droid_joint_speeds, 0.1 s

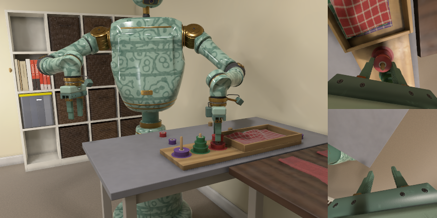R joints 58 47 -61 103 106 -118 13, 457 -258 926, 0 -1 -100, 97 -25 0, 50. L joints 47 39 -48 81 90 -110 -28, 504 304 846, 0 0 -100, 100 -4 0, 45. Torso joints 368. Base. Camera 1509 147 1155, -98 -4 -20, -4 100 -2

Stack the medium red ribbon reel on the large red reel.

[0.00, 0.00, 0.00, -0.01, 0.00, 0.00, -0.01, 0.55, -0.02, -0.03, 0.00, -0.06, -0.06, 0.07, -0.06, 0.64, 0.000, 0.000, 0.000, 0.00]
